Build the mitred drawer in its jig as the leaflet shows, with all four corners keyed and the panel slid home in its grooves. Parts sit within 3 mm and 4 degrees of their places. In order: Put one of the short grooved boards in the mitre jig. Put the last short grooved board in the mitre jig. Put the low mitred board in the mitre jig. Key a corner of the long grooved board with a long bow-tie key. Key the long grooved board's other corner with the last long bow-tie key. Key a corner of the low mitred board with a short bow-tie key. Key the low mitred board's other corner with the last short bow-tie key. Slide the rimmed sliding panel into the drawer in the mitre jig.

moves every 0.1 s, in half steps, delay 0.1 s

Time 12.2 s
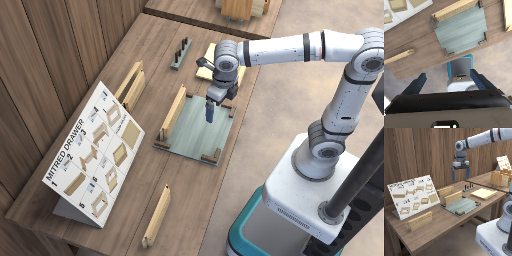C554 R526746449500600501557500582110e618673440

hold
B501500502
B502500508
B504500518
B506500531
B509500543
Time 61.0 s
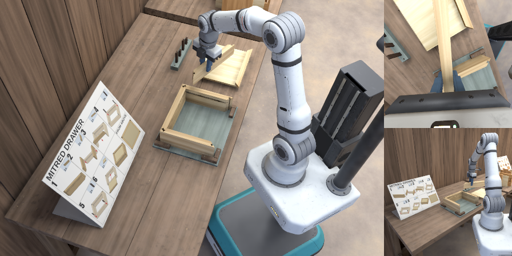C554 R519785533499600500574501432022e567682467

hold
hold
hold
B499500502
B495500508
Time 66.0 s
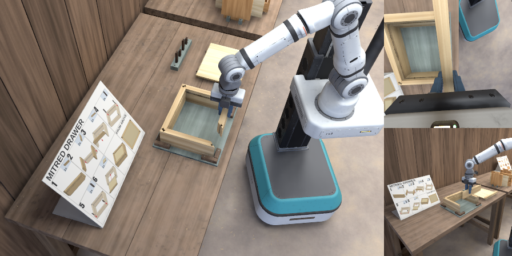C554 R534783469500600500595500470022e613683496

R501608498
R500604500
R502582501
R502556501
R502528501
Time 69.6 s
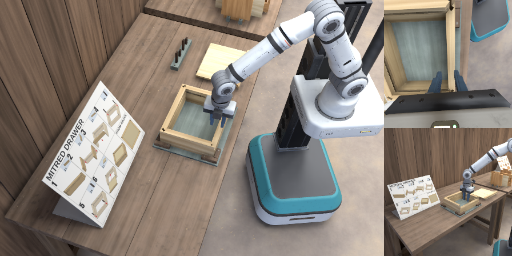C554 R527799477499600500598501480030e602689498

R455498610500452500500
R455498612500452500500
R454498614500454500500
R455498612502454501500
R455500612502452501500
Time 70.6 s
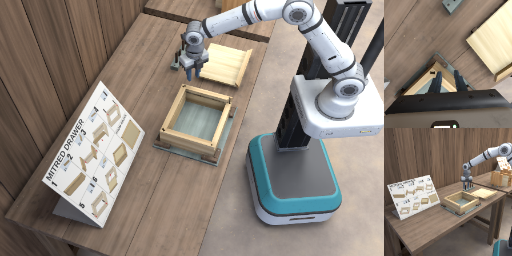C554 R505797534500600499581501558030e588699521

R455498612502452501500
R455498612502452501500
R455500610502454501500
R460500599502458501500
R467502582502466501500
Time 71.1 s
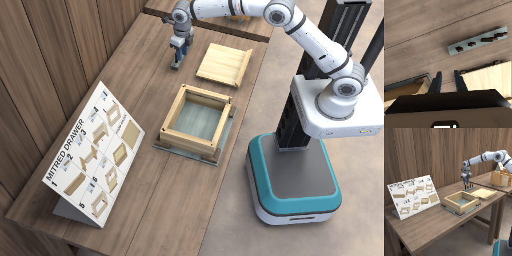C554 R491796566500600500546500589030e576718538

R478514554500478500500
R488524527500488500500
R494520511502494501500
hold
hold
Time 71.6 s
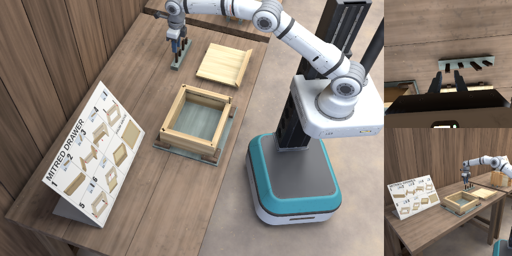C554 R487800577500600500531500595030e572726543

hold
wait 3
R501500498
hold
hold
hold
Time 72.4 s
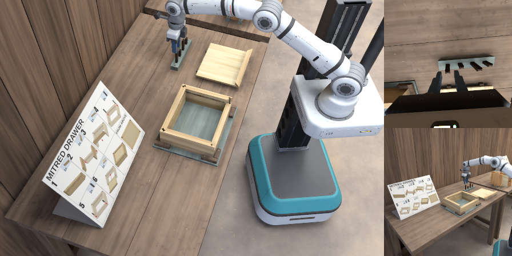C554 R487800576500600500532500595030e572726543

R501512498
R501524498
R502530496
R501528498
R501516498
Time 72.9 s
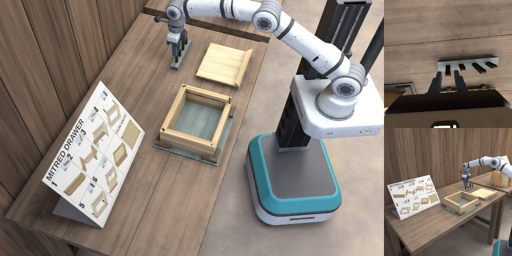C554 R487806576500600500531500595030e572727543

hold
R500498500
R500500500500500500470
R500500500
hold
hold
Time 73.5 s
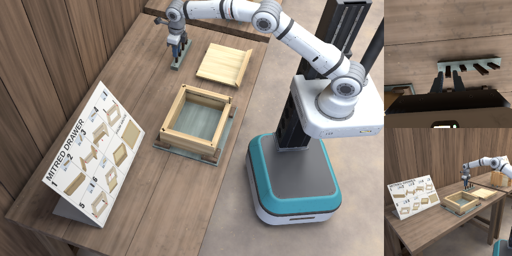C554 R487807576500600500531500595019e572727543

hold
hold
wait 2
R500476500
R501450498
R499436493
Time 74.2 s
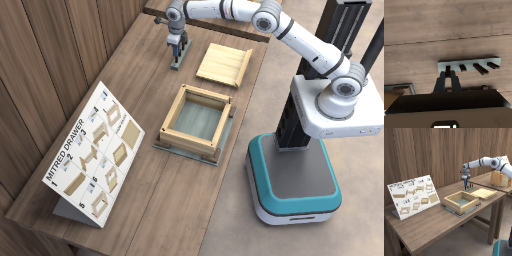C554 R487803576500600500531500595013e573726542

R499438486
R497440476
R498444462
R494452435
R489458410
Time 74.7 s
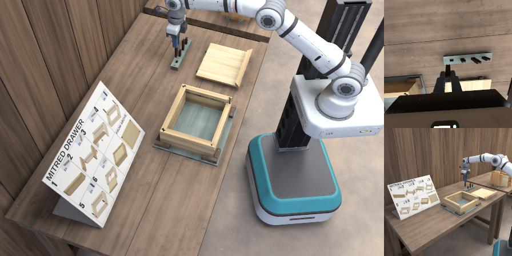C554 R487787569500600500532500595013e574720537

R488472391
R487484381500498500500
R487492377500492500500
R487492377500486500500
R488494380498480499500
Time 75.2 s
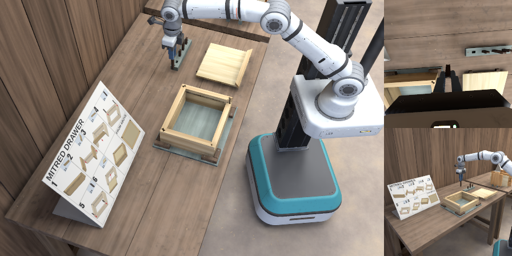C554 R484782539500600501528499596013e575714522

R486494379498476499500
R486494379498470499500
R487492377499466502500
R488494378499462502500
R488494380500458500500
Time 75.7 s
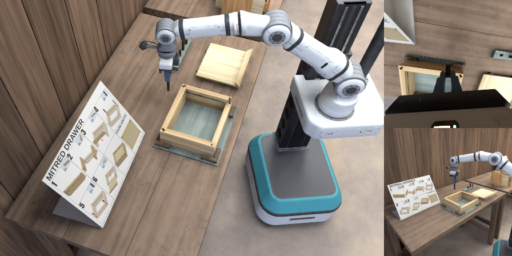C554 R480780507500600500502500600013e573716507

R486496379498458499500
R486494379498458499500
R488494382498460499500
R487496393500464500500
R491512425500474500500
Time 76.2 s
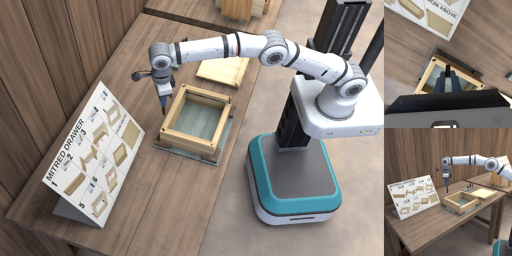C554 R477779475500600500465500594013e567729492

R494524456500484500500
R499518481
hold
R500498500
hold
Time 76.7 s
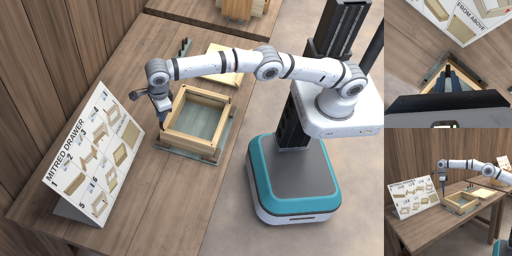C554 R476782466500600500455500589013e566733488

hold
hold
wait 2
R501500503
hold
hold
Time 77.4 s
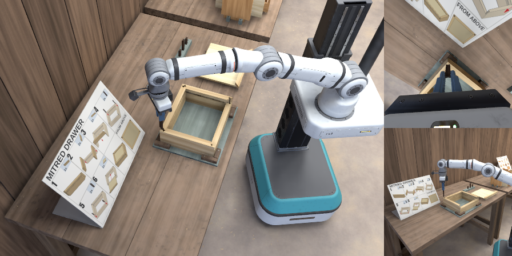C554 R476782467500600500456500590013e566733489

hold
R506506501
R510514503498502499500
R509516505
R505516503
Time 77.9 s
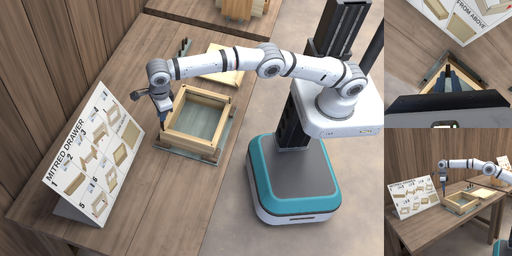C554 R477784467501600500456501590013e567729489

R502516501
R500514500
R500508500
hold
hold
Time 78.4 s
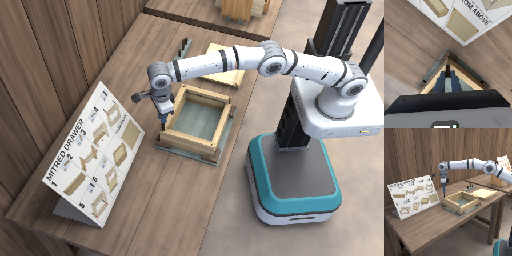C554 R478787468501600499456501590013e568728489

R500500500
R500504500
R500520500
R500536500
R500546500
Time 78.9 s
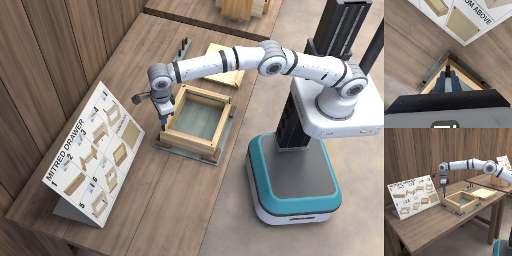C554 R478791467501600500456501590013e567729489

R502546501
R500546500
R500540500500500500510
R500526500500500500509
hold
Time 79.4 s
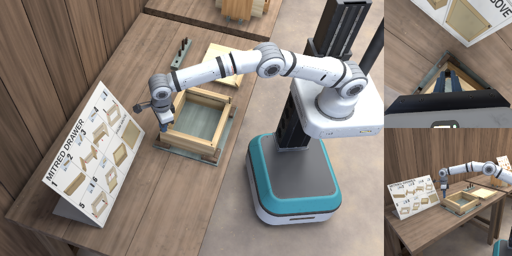C554 R478802467501600500456501590017e567730489

hold
R500498500500500500478
hold
hold
R500500500
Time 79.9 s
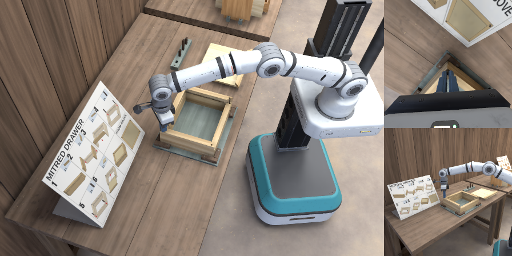C554 R478802468501600500456501590000e567730489

hold
R500504500
R500508500
R500508500
hold
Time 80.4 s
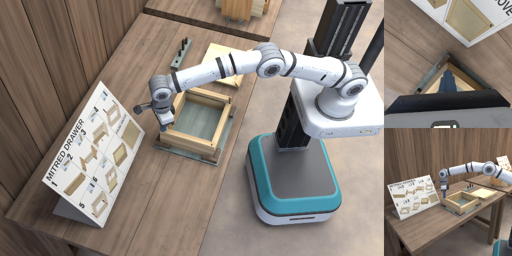C554 R478802467501600500456501590000e567731489

hold
R501480507500500500530
R502460522
R507460554
R514480585
R515492608
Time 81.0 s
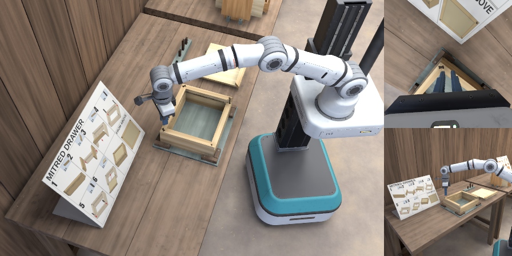C554 R479796478500600500456501590023e569724495

R515496615
R516500618501502498500
R517502620501504498500
R517502620500508500500
R517500620500514500500
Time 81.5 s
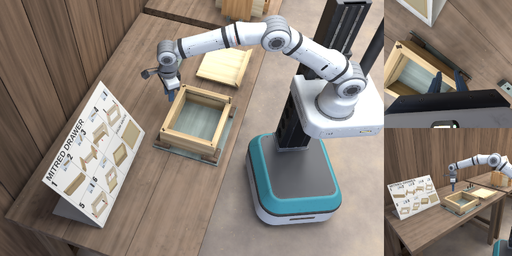C554 R483796510501600499459501591030e573716510

R515500619502518501500
R515502619502520501500
R518500619500524500500
R516500618500526500500
R515500619503530499500
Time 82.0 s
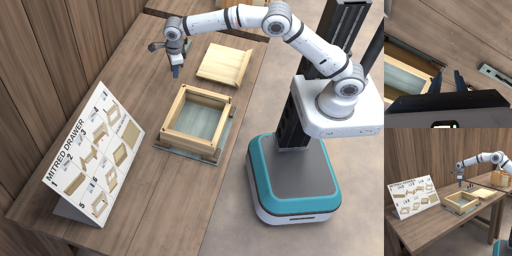C554 R487796541500600499478501598030e575714525

R515502619503532499500
R515502619500534500500
R515502619500534500500
R515502619502534501500
R516502618502534501500
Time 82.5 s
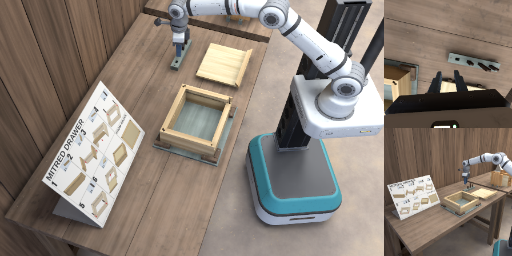C554 R491797573500600499509501600030e576719541

R516502613502532501500
R516504606500530500500
R509514575500522500500
R506526544501512498500
R502520517503506499500
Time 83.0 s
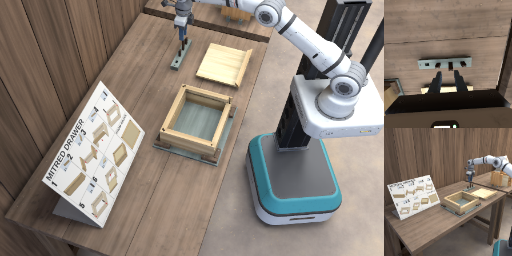C554 R494800596500600499531501595030e575729553

R502508505502502501500
hold
hold
R499500497
hold
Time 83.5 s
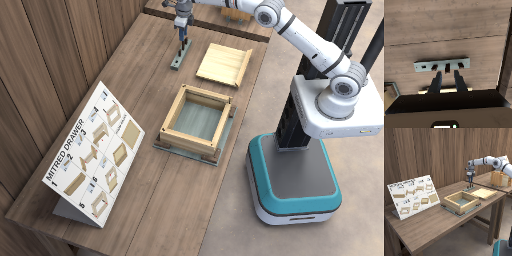C554 R494801597500600500532500595030e575729553

R501506498
R500518500
R500526500
R498526499501500498500
R499518497
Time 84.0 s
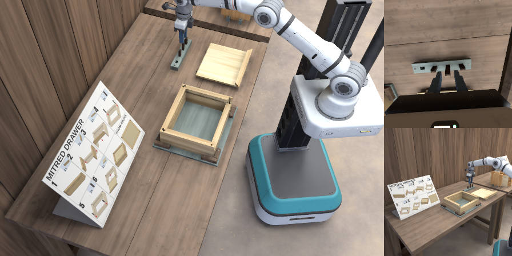C554 R494805597500600500532500595030e575731553

R499510497
hold
R502500501
R500500500500500500470
R500498500
hold
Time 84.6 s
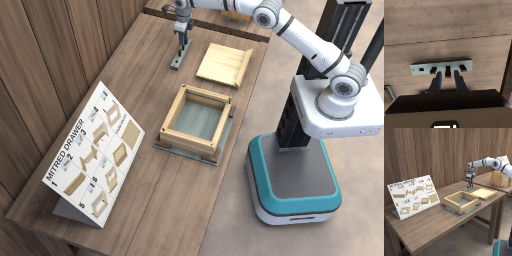C554 R494807597500600501532499595030e574731553

hold
hold
hold
hold
hold
R500476500
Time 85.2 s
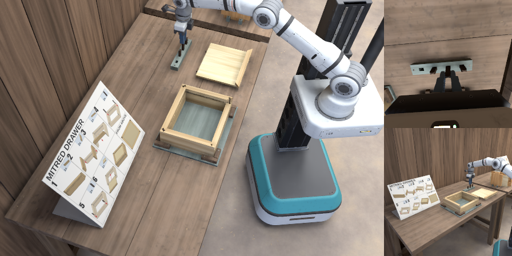C554 R494806597501600501532499595013e574731553

R501450498
R501434494
R499434488
R499436477
R499438463
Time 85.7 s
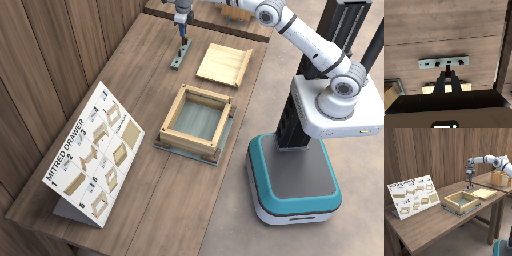C554 R494791594500600501532499595013e576726551

R502448433
R502460403500502500500
R503472381500510500500
R504482375500522500500
R502488374498536499500
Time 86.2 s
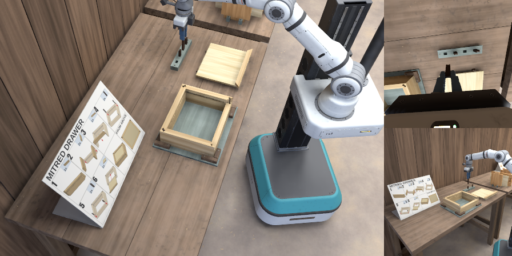C554 R495782569500600501539499592013e581710537

R502488374498546499500
R503488377498554499500
R503490381498560499500
R504490386498560499500
R501494396498556499500
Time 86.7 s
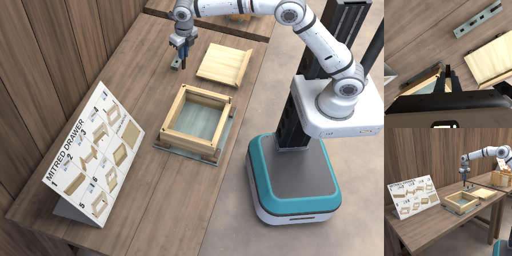C554 R496779537501600500578500563013e585702522

R501506423500540500500
R501522455500524500500
R501518482498512499500
R501508494
hold
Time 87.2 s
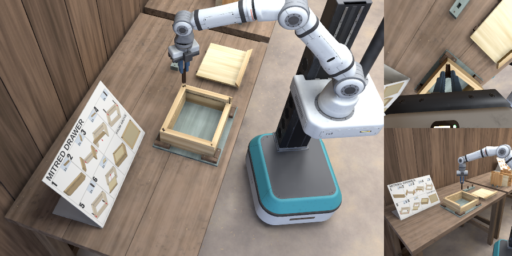C554 R496782525501600499590500544013e585701517

R500500500
hold
R502506496501500503500
R505514491
R505516491
R502516496
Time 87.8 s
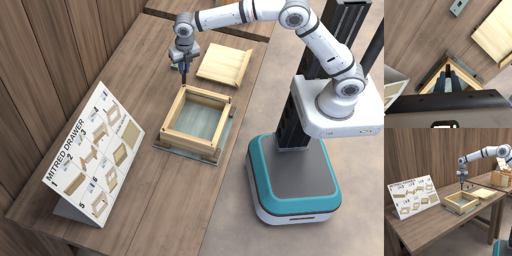C554 R497784524500600499590501544013e586701517

R500514500
R500514500
hold
hold
hold
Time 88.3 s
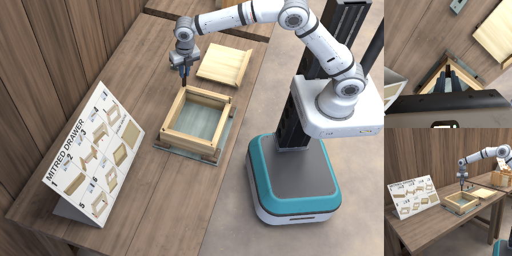C554 R497787524500600499590500544013e585701517

R500518500
R500538500
R500548500
R500546500
R503546499
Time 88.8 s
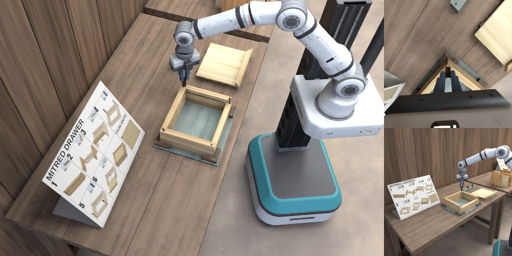C554 R497794524500600499590500544013e583704517

R501542498500500500510
R500524500500500500509
hold
hold
R500500500499500502477
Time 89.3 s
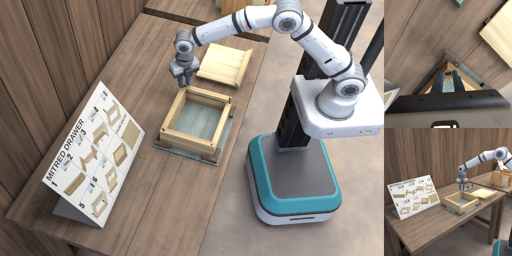C554 R497802524500600499590500544022e581705517

hold
R500500500500500500500
hold
hold
R500504500
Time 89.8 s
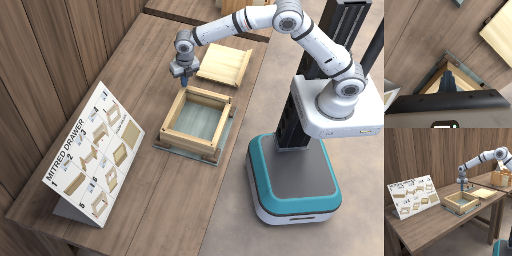C554 R497802524500600499590501544000e581705517

R500508500
hold
hold
R499482506500502500525
R499462518500506500500
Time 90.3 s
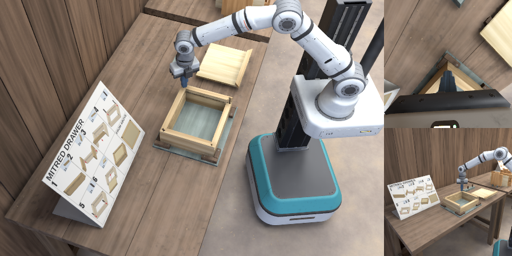C554 R497802524500600499590501544000e581705517

R496464546500518500500
R493486571500528500500
R487504595500536500500
R488512607501540498500
R488514611501542498500
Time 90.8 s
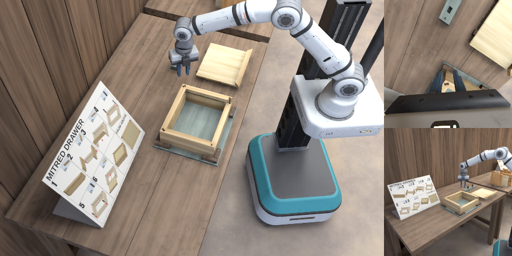C554 R495797541499600499597501523025e580708526

R488516611500542500500
R488514611502542501500
R489514610502542501500
R486514606500540500500
R489516596501536498500
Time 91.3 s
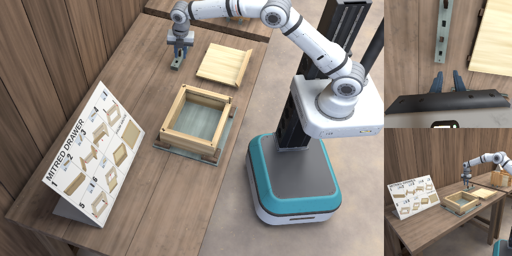C554 R491801571500600499599500484025e575721541

R493524569503526499500
R496530537502514501500
R497522514
R500508504
R500500500500500500500
